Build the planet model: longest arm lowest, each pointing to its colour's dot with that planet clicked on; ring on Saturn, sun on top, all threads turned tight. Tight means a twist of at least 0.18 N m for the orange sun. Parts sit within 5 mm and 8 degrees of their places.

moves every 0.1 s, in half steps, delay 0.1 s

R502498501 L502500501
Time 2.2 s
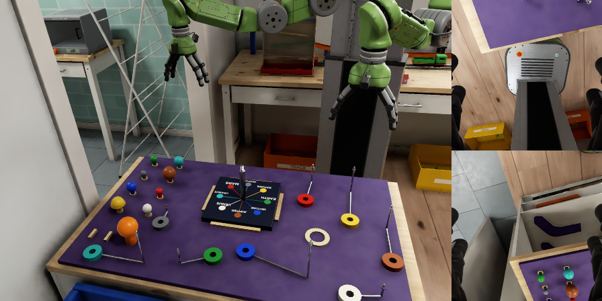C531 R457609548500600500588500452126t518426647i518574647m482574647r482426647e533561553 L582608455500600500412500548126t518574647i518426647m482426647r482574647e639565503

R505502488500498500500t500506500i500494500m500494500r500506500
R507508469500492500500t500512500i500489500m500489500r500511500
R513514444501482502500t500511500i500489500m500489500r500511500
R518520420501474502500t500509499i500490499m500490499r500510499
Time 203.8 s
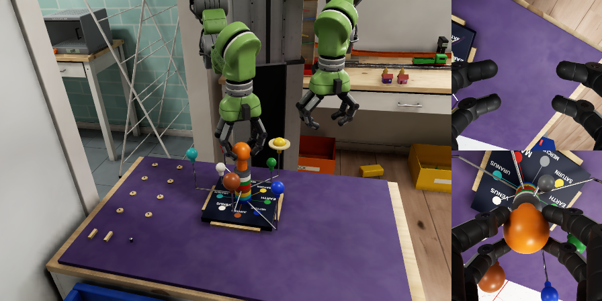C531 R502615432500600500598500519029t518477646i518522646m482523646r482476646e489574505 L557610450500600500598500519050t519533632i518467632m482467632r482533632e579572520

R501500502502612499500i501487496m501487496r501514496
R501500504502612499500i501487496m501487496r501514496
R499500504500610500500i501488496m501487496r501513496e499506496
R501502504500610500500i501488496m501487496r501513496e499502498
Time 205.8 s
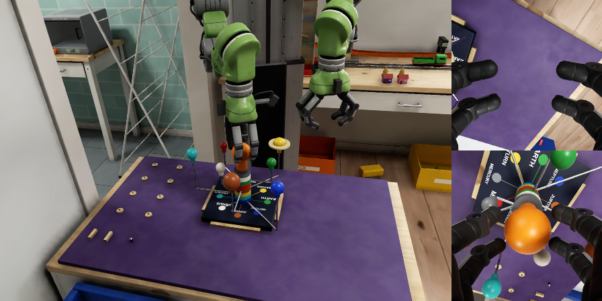C531 R502615432500600500531501405047t518469646i518532646m482531646r482469646e490576504 L557610450500600500598500519050t519533632i518467632m482467632r482533632e579572520

R501498502498390501500
R499498502498390501500
R501498502500390500500
R501498502500390500500
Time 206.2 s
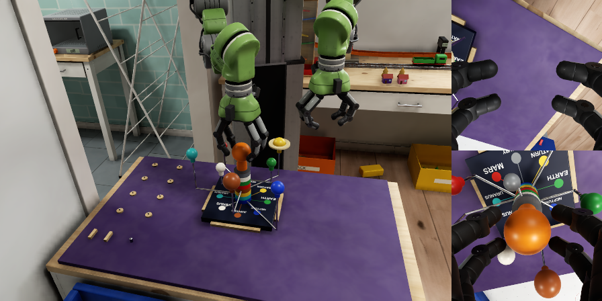C531 R502615432500600500591500459046t518469646i518531646m482531647r482469647e489574505 L557610450500600500598500519050t519533632i518467632m482467632r482533632e579572520

R501500502500390500500
R499500502498390501500
R501498502500388500500
R501498502500390500500
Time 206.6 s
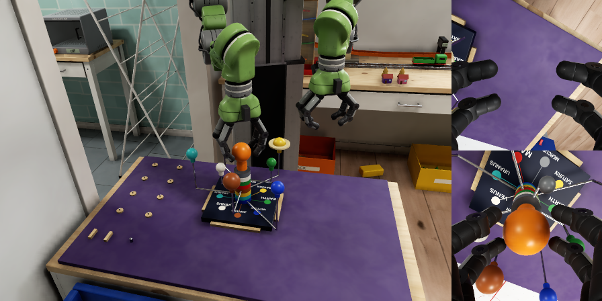C531 R502615432500600500592500540046t518469646i518531646m482531647r482469647e489571506 L557610450500600500598500519050t519533632i518467632m482467632r482533632e579572520

R501498502498390501500
R501498502498390501500
R501500504500390500500
R499500502500390500500
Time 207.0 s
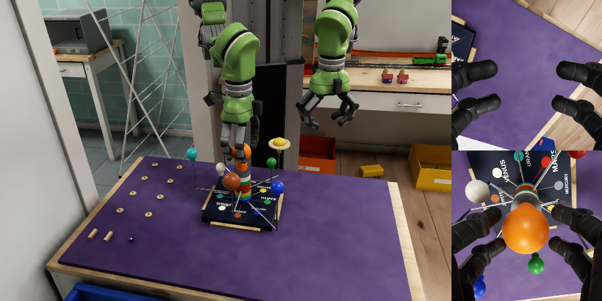C531 R502615432500600500532500595046t518469646i518531646m482531647r482469647e489567506 L557610450500600500598500519050t519533632i518467632m482467632r482533632e579572520

R501498502500390500500
R501498502498390501500
R501498502498390501500
R501498502500390500500
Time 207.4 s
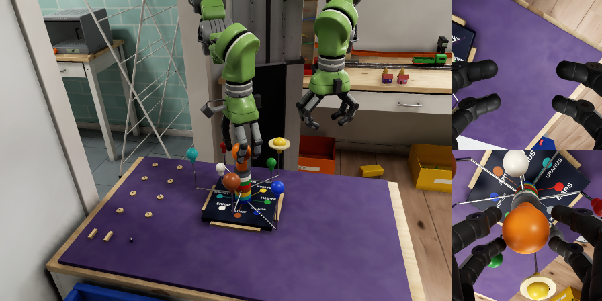C531 R502615432500600500451500587046t518469646i518531646m482531647r482469647e489564507 L557610450500600500598500519050t519533632i518467632m482467632r482533632e579572520

R501500502500388500500
R501498502500388500500
R499498502500390500500
R499500502500390500500t500501501i500498501m500497500r500503500
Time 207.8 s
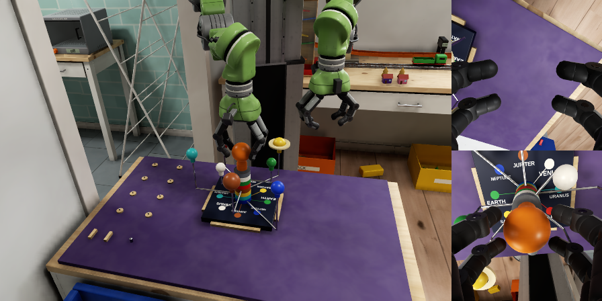C531 R502615432500600501403500522046t518469646i518531646m482531647r482469647e489561507 L557610450500600500598500519050t519533632i518467632m482467632r482533632e579572520

R501498502500390500500t500504501i500496501m500494500r500505500
R501498502500396500500t500504500i500495500r500505500
R501498502499432498500t500506500i500494500m500494500r500505500
R501498502499474498500t500502499i500497499m500497499r500502499
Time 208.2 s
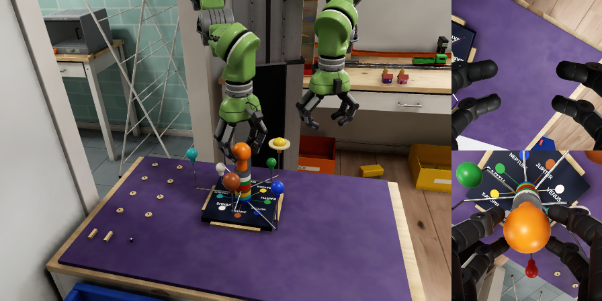C531 R502615432500600500415500448039t518473647i518527647m482526647r482474647e489557507 L557610450500600500598500519050t519533632i518467632m482467632r482533632e579572520

Rt500505499i500492498m500492498r500507498
Rt500508497i500487496m500488496r500512496
R501498502498506501500t500510497i500485495m500486495r500514496
R501498502498542501500i500486496
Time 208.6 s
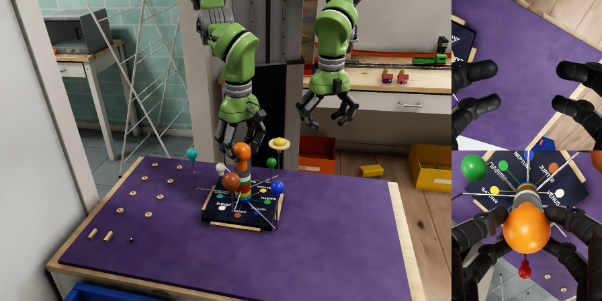C531 R502615432500600501417501444033t518476646i518525646m482523646r482477646e489557508 L557610450500600500598500519050t519533632i518467632m482467632r482533632e579572520

R501498502500584500500m500487496
R501498502500606500500t500509497i500486496m500486496r500513496
R501498502500612500500t500510497
R501498502500612500500e501510498
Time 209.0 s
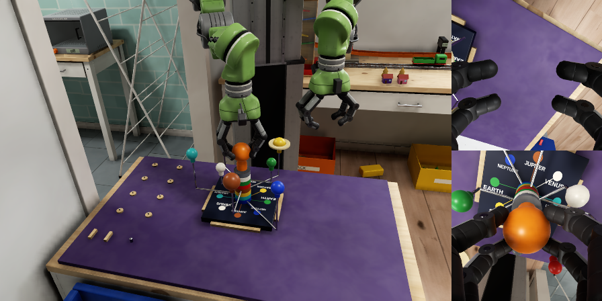C531 R502615432500600500400500503032t518476646i518524646m482522646r482478646e489559508 L557610450500600500598500519050t519533632i518467632m482467632r482533632e579572520

R501498502500610500500
R501498502500610500500
R501498502500612500500
R499498502500612500500
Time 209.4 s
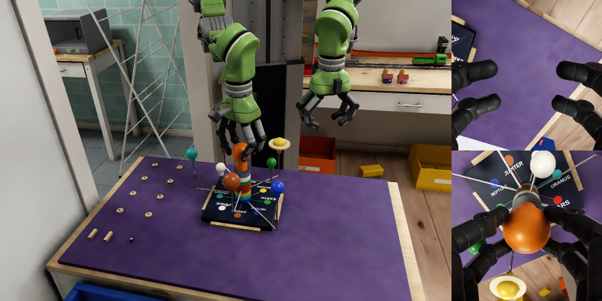C531 R502615432500600500435500576032t519476646i518524646m482522646r482478646e489562507 L557610450500600500598500519050t519533632i518467632m482467632r482533632e579572520

R499498502500610500500
R499498502500610500500
R499498504502612499500
R499498504502612499500
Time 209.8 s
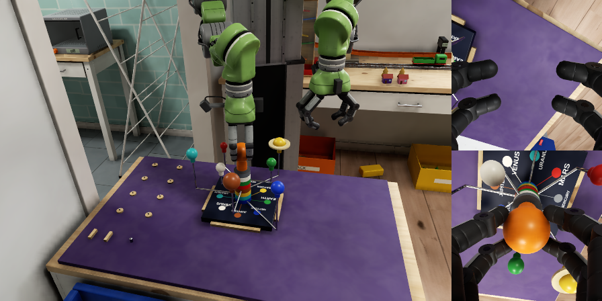C531 R502615432500600499513500599031t519476646i518524646m482522646r482478646e489566507 L557610450500600500598500519050t519533632i518467632m482467632r482533632e579572520

R499498504500612500500r500515495
R499498504500610500500
R499498504502610499500
R499498504502612499500
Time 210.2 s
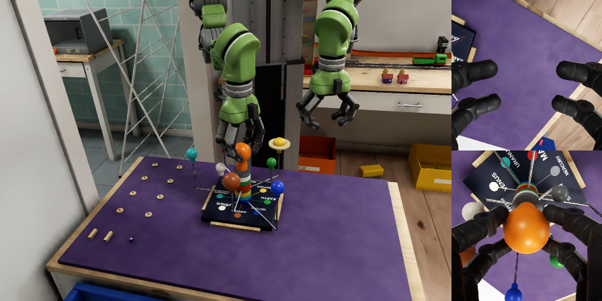C531 R502615431500600499582500557031t519476646i518523646m482522646r482477646e489570506 L557610450500600500598500519050t519533632i518467632m482467632r482533632e579572520

R499498504500612500500
R500498506500610500500
R500498506502610499500
R502498506502612499500
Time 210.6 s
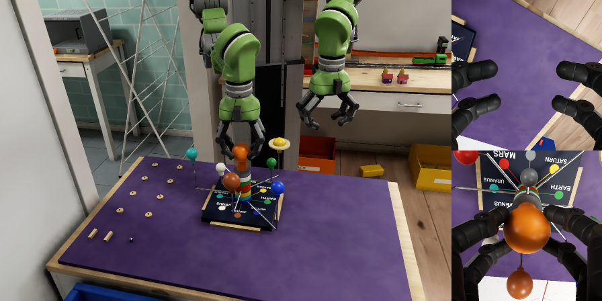C531 R502615431500600500597500477031t519476646i518524646m482522646r482478646e489573505 L557610450500600500598500519050t519533632i518467632m482467632r482533632e579572520

R502498506500612500500
R502498506500610500500
R502498506499610498500
R502498506499612498500
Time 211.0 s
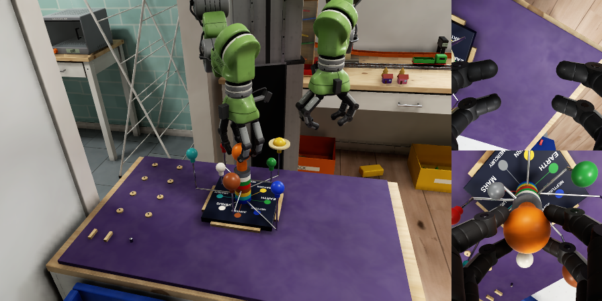C531 R502615432500600500548500412031t519477646i518524646m482523646r482478646e489576504 L557610450500600500598500519050t519533632i518467632m482467632r482533632e579572520

R501498504500612500500t500507498i500488496m500488496r500511496e501500498 Le499502498
R503500503500610500500t500503499i500495499m500495499r500504499
R503498503500606500500t500499500i500501500m500501500r500499500
R501498504500570500500t500499500m500501500r500499500
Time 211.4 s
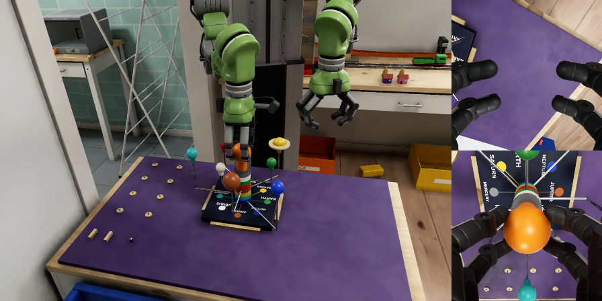C531 R502615432500600500468500405033t519476646i518525646m482523647r482478646e489577504 L557610450500600500598500519050t519533632i518467632m482467632r482533632e579572520

Rt500498500i500501500m500501500r500498500
R501500502500504500500t500498500i500502500m500501500r500497500
Rt500495500i500504500m500505500r500494500
Ri500505500m500507500r500494501
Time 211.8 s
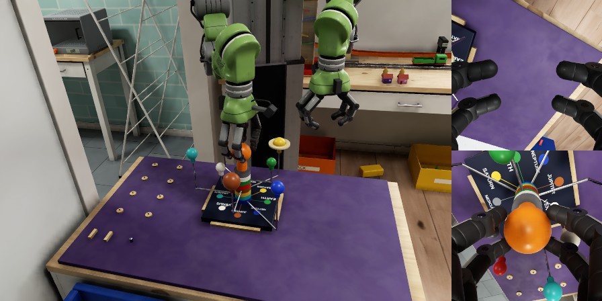C531 R502615432500600500448500414038t519474646i518527647m482526647r482475646e490578504 L557610450500600500598500519050t519533632i518467632m482467632r482533632e579572520

R501498502500494500500i500503500
R501498502500458500500m500502500
R501498502500414500500t500499501
R501498502500394500500r500499500
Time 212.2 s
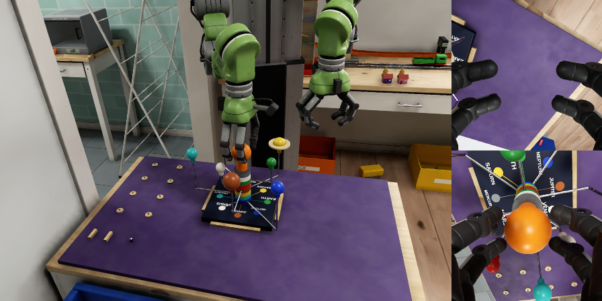C531 R502615432500600500468500405045t519470646i518531647m482531647r482470647e490578504 L557610450500600500598500519050t519533632i518467632m482467632r482533632e579572520

R501500502500390500500
R501500502500390500500
R501498502500388500500
R499498502500388500500
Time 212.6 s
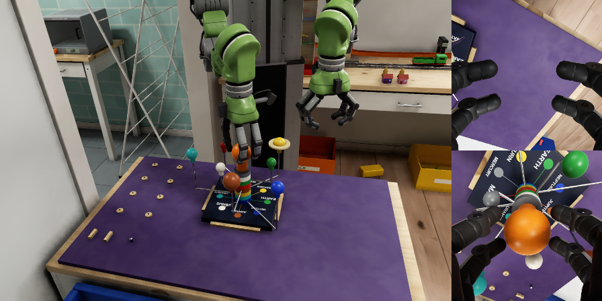C531 R502615432500600500549500413046t519469647i518531647m482531647r482469647e489576504 L557610450500600500598500519050t519533632i518467632m482467632r482533632e579572520

R501498502500390500500
R501498502500390500500
R501498502500388500500
R499500502500388500500
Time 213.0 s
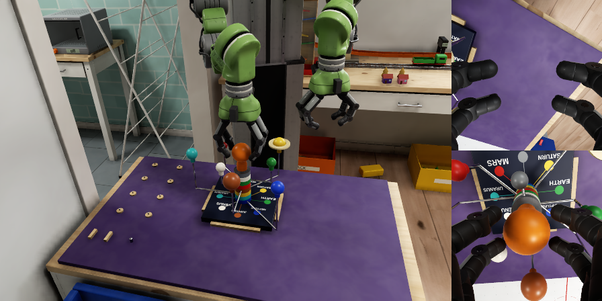C531 R502615432500600500598500478046t519469647i518531647m482531647r482469647e489573505 L557610450500600500598500519050t519533632i518467632m482467632r482533632e579572520

R501500502500390500500
R501498502498390501500
R501498502498390501500
R501498502500390500500
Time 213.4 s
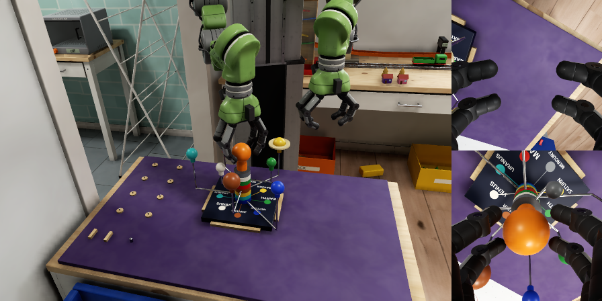C531 R502615432500600500582500557046t519469647i518531647m482531647r482469647e489570506 L557610450500600500598500519050t519533632i518467632m482467632r482533632e579572520

R501498502500388500500
R501498502500390500500
R499500502500390500500
R501498502500388500500
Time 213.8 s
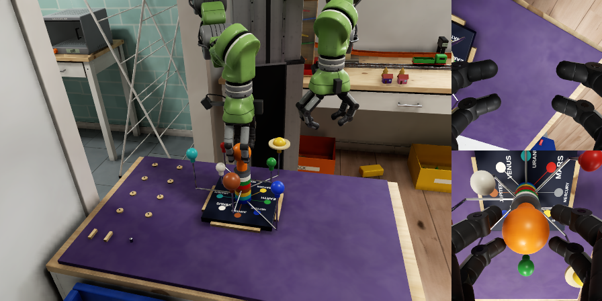C531 R502615432500600501513500599046t519469647i518531647m482531647r482469647e489567506 L557610450500600500598500519050t519533632i518467632m482467632r482533632e579572520

R501498502498388501500
R501498502498390501500
R501500504500390500500
R499498502500390500500
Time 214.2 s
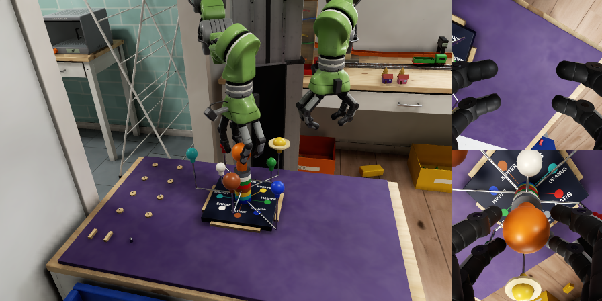C531 R502615432500600500435500576046t519469647i518531647m482531647r482469647e489564507 L557610450500600500598500519050t519533632i518467632m482467632r482533632e579572520

R499498502500388500500
R501500502500388500500
R501500502500390500500t500503500i500498500m500497500r500502500
R501498502500390500500t500506500i500495500m500495500r500505500
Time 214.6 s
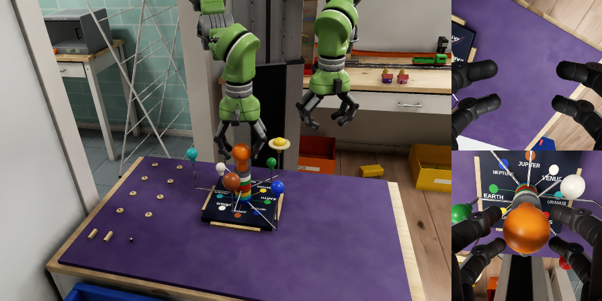C531 R502615432500600500400500502046t519469647i518531647m482531647r482469647e489561507 L557610450500600500598500519050t519533632i518467632m482467632r482533632e579572520

R501498502500394500500t500506500i500495500m500495500r500505500
R501498504500430500500t500505500i500495500m500495500r500505500
R501498502t500503499m500497499r500503499
R501500502499496498500t500506498i500491498m500492498r500508498
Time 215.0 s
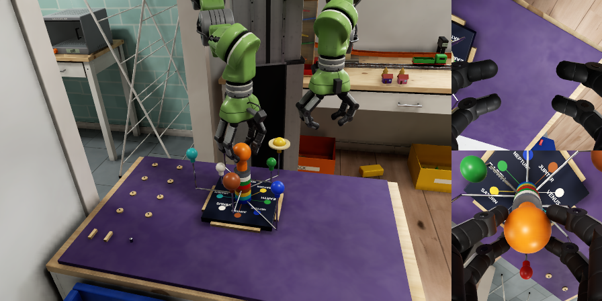C531 R502615432500600500417500444035t519476647i518527647m482526647r482475647e489558508 L557610450500600500598500519050t519533632i518467632m482467632r482533632e579572520

Rt500508497i500487496m500488496r500511496
Rm500489497r500510497
R501498502500506500500r500508498
R501496502500542500500
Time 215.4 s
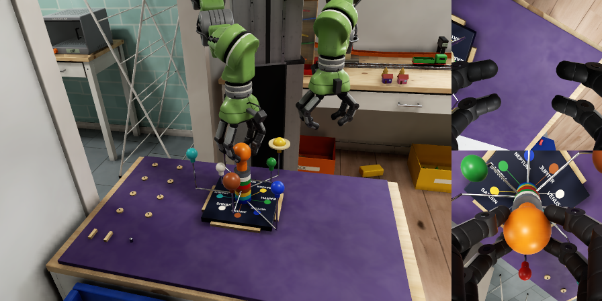C531 R502616432500600500417500444031t519477646i518524646m482524646r482478645e489558508 L557610450500600500598500519050t519533632i518467632m482467632r482533632e579572520

R501498502500586500500i500490497
R501498502500606500500t499508498i500489497r500509498
R501498502500610500500t499509498i500487497m500488497r500511497
R501498502500612500500t499510497i500486496m500487496r500513496
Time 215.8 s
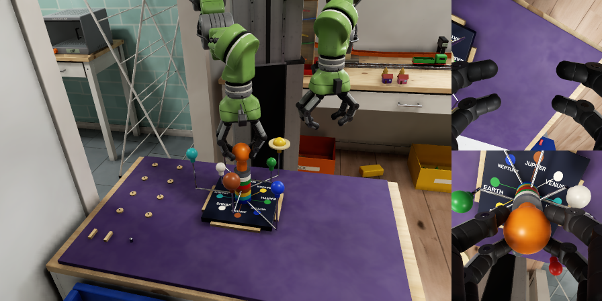C531 R502616432501600500400501503031t519477646i518524646m482523646r482478646e489560508 L557610450500600500598500519050t519533632i518467632m482467632r482533632e579572520

R499498504501612502500t500511496i500485495m500486495
R499498504501612502500m500486496
R499498504500612500500t500510496m500487496
R499498504500610500500
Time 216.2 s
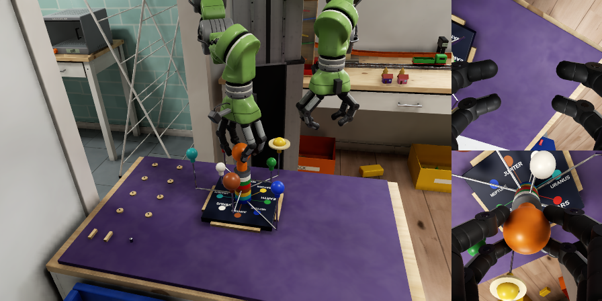C531 R502616432500600500435500576030t519477646i518524646m482523646r482478646e489564507 L557610450500600500598500519050t519533632i518467632m482467632r482533632e579572520

R499498504500610500500
R499498504500610500500
R499498502500612500500
R499498504500612500500
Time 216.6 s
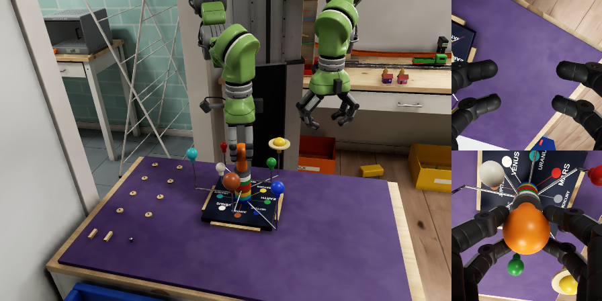C531 R502616432500600500513500599030t519477646i518523646m482522646r482477646e489567507 L557610450500600500598500519050t519533632i518467632m482467632r482533632e579572520

R499498504502610499500
R499498504502610499500
R499498504500612500500
R499498504500612500500
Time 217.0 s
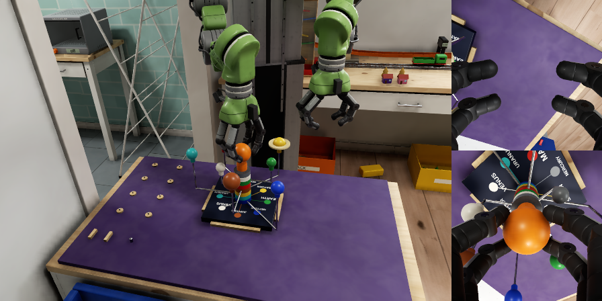C531 R502616432500600500582500557030t519477646i518523646m482522646r482477646e489571506 L557610450500600500598500519050t519533632i518467632m482467632r482533632e579572520

R499498504502612499500
R499498504502610499500
R499498504500610500500
R502498506500612500500
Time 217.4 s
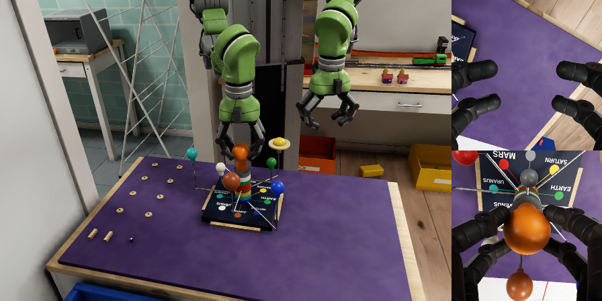C531 R502616431500600500597500477030t519477646i518523646m482523646r482477646e489574505 L557610450500600500598500519050t519533632i518467632m482467632r482533632e579572520

R502498506502612499500
R501498504501612498500
R501498504499610498500
R501498504500610500500
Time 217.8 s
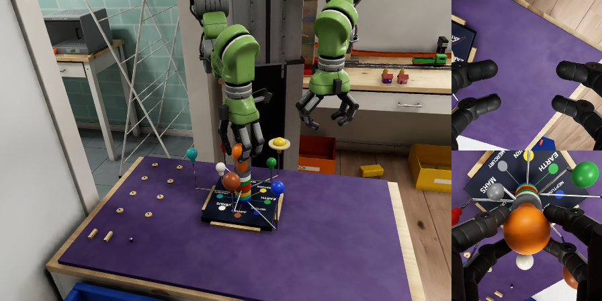C531 R502616432500600500548500412030t519477646i518524646m482523646r482478646e489577504 L557610450500600500598500519050t519533632i518467632m482467632r482533632e579572520

R501498504500610500500t500508498i500489497m500489497r500511497
R501498504500612500500t500503499i500495499m500496499r500504499
R501498504500606500500t500499500i500500499m500501500r500499500
R501498504500570500500t500499500i500501500r500499500
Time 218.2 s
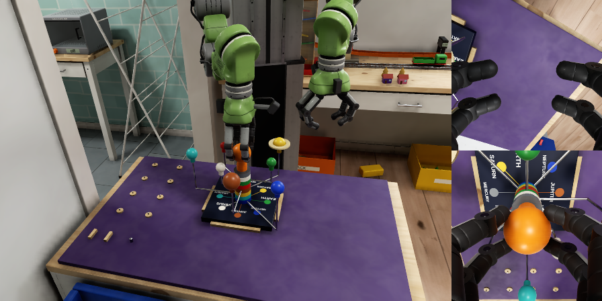C531 R502616432500600500468500405032t519477646i518525646m482524646r482478646e490579504 L557610450500600500598500519050t519533632i518467632m482467632r482533632e579572520

Rt500498500i500501500m500501500r500498500
R501498502t500497500i500501500m500501500r500497500
Rt500495500i500504500m500504500r500494500
R501498502500496500500i500505500m500506500
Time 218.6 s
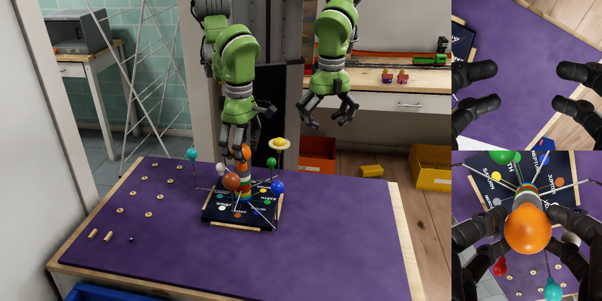C531 R502616432500600500449500414037t519474646i518527646m482526646r482475646e490580503 L557610450500600500598500519050t519533632i518467632m482467632r482533632e579572520

R501498502500464500500t499497500
R501498502500420500500i500502500m500502500r500498500
R499500502500394500500
R501500502500390500500t500499501r500499501
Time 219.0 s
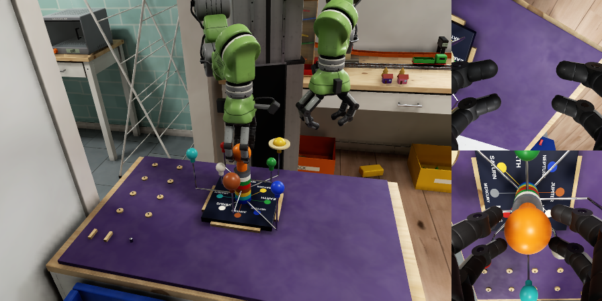C531 R502616432500600500486500401045t518470646i518531646m482531646r482470646e490579503 L557610450500600500598500519050t519533632i518467632m482467632r482533632e579572520

R501498502500390500500
R501498502500390500500
R499498502500390500500
R501498502500390500500
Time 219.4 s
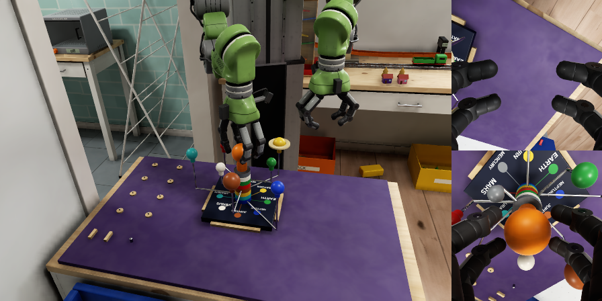C531 R502616432500600500564500423046t518469647i518531646m482531646r482469647e490577504 L557610450500600500598500519050t519533632i518467632m482467632r482533632e579572520

R501498502500390500500
R501500502500390500500
R501498502500390500500
R501498502500390500500
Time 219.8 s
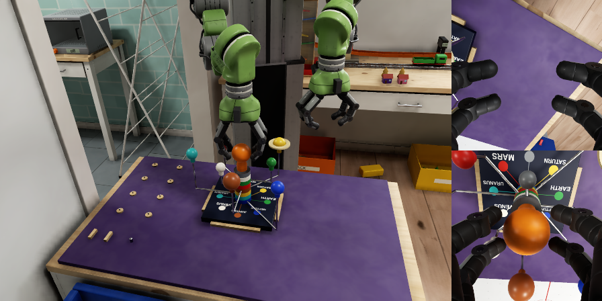C531 R502616432500600500600500495046t518469647i518531646m482531646r482469647e489575505 L557610450500600500598500519050t519533632i518467632m482467632r482533632e579572520

R501498502500390500500
R501500502500390500500
R499500502498390501500
R501498502498390501500
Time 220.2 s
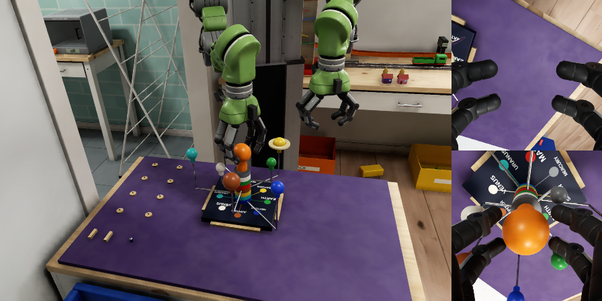C531 R502616432500600500571500571046t518469647i518531646m482531646r482469647e489572505 L557610450500600500598500519050t519533632i518467632m482467632r482533632e579572520

R501498502500390500500
R501498502500390500500
R499498502500390500500
R501498502500390500500
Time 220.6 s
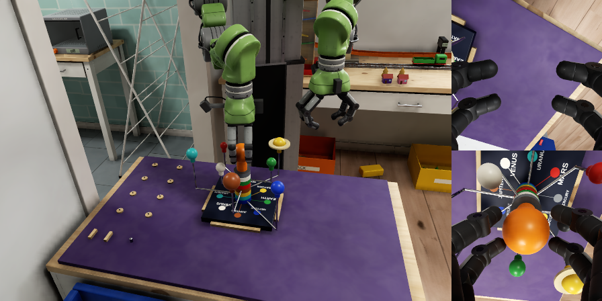C531 R502616432500600500496500600046t518469647i518531646m482531646r482469647e489569506 L557610450500600500598500519050t519533632i518467632m482467632r482533632e579572520

R501500502500390500500
R501498502500390500500
R499498504500390500500e500474506 Le499502498
R501498502498390501500
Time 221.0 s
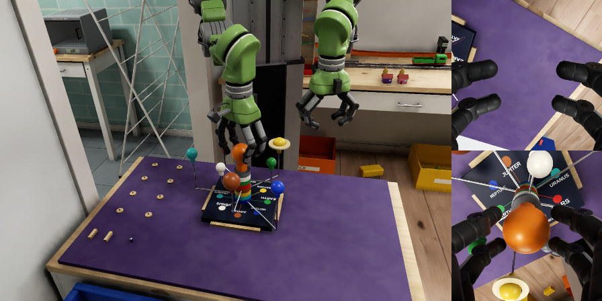C531 R502616432500600501423499564046t518469647i518531646m482531646r482469647e489565507 L557610450500600500598500519050t519533632i518467632m482467632r482533632e579572520

R501500502499390498500
R501500502500390500500t500502500i500499501m500499501r500502500
R499498502498390501500t500506500i500496501m500496501r500505500
R501498502500392500500i500495500m500495500r500505500
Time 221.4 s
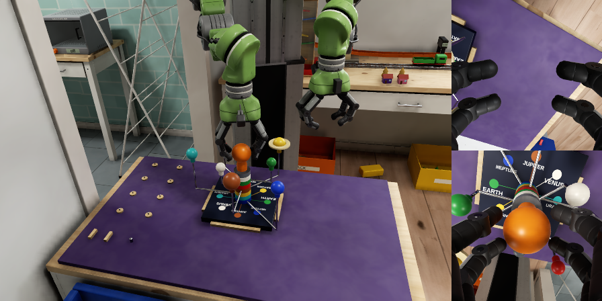C531 R502616432500600500401500487044t518470647i518531647m482531647r482470647e489561507 L557610450500600500598500519050t519533632i518467632m482467632r482533632e579572520

R501498502500428500500t500506500i500494500m500494500r500505500
R501498502500472500500t500502499i500497499m500497499
R499500502500494500500t500505498i500492498m500492498r500507498
Rt500508497i500487496m500488496r500512496
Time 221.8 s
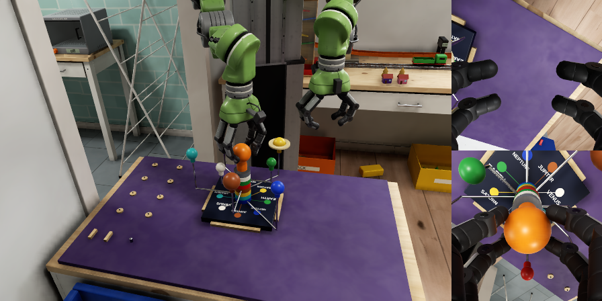C531 R502616432500600500416500446034t518476646i518526647m482525647r482476647e489559508 L557610450500600500598500519050t519533632i518467632m482467632r482533632e579572520

R501498502500504500500m500489497
R501498502500538500500t500508498r500510497
R501498502500582500500i500490497
R501498502500606500500t500508498i500489497
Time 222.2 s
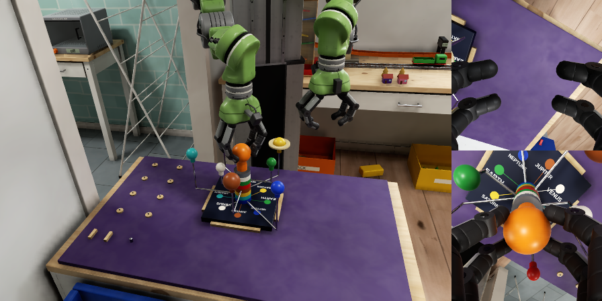C531 R502616432500600500407500464031t519477646i518524646m482523646r482477646e489559508 L557610450500600500598500519050t519533632i518467632m482467632r482533632e579572520

R501498502500610500500t500509498i500487497m500488497r500512497
R501498502498612501500t500511497i500485496m500487496r500513496
R499498502498612501500m500486496r500514496
R499498504500610500500i500485495
